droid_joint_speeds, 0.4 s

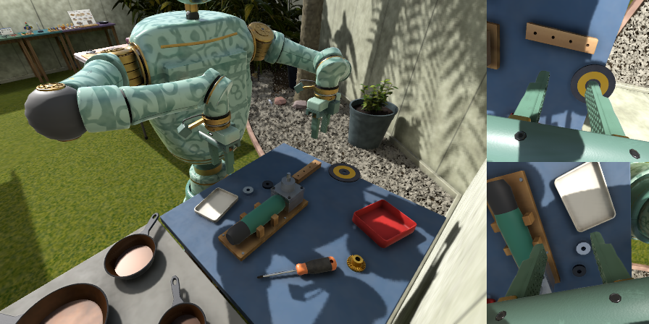R joints 101 36 -98 130 121 -101 28, 342 -114 182, 0 0 -100, -99 -11 0, 51. L joints 61 51 -53 125 131 -139 124, 388 232 174, 0 -1 -100, -10 100 -1, 42. Torso joints 345. Base. Camera 832 -382 585, -67 46 -58, 60 80 -5

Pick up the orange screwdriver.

[0.00, 0.02, 0.00, 0.01, 0.00, 0.00, -0.01, 0.54, 0.02, -0.01, -0.02, 0.00, 0.01, -0.01, 0.02, 0.62, 0.000, 0.008, -0.036, -0.176]
